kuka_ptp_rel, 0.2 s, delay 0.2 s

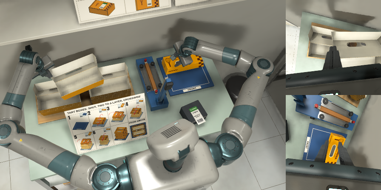R joints 92 48 -93 104 -103 75 -43, 685 -263 248, 32 6 -94, 93 18 33, 34. L joints 90 55 -82 81 88 -81 46, 730 428 294, 26 -12 -96, 32 -93 20, 0. Torso joints 852. Base. Camera -165 203 1578, 45 -15 -88, -26 -97 3

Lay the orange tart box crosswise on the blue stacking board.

R: PTP_REL {A1 2.60, A2 -3.74, A3 0.85, A4 -0.17, A5 4.25, A6 3.11, A7 0.40}
L: PTP_REL {A1 1.14, A2 -3.32, A3 -0.27, A4 3.86, A5 -1.55, A6 -2.06, A7 9.86}
